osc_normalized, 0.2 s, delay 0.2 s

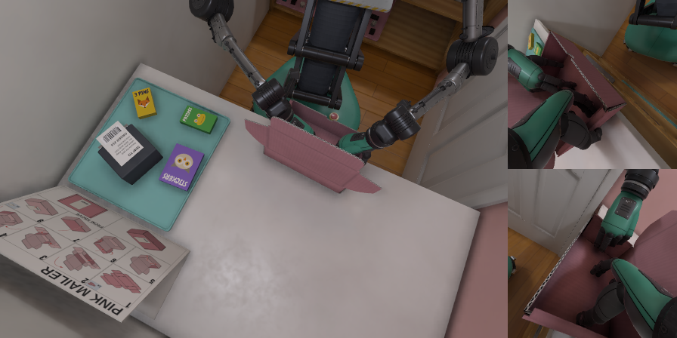R 488 -20 819, 0 -2 -100, 30 95 -2, 83, tips 15 -1 125, 23 95 126, 6 98 126, -10 40 66, -21 39 60. L 515 144 828, 39 24 -89, 20 92 34, 29, tips 15 -27 124, 23 -72 125, 6 -71 126, -10 -41 62, -22 -40 56. Base. Camera 852 -42 1696, -27 -8 -96, -27 96 -1

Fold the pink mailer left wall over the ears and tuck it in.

[0.004, 0.016, 0.000, 0.000, 0.000, 0.000, -0.64, 0.000, 0.000, 0.000, 0.000, 0.000, 0.000, 0.001, -0.007, -0.003, 0.000, 0.000, 0.000, 0.000, 0.000, 0.000, 0.002, 0.001, -0.001, -0.024, 0.006, 0.000, 0.70, 0.000, 0.000, 0.000, 0.000, 0.000, 0.000, 0.000, 0.000, 0.000, 0.000, 0.000, 0.000, 0.000, 0.000, 0.000, 0.000, 0.000, 0.000]
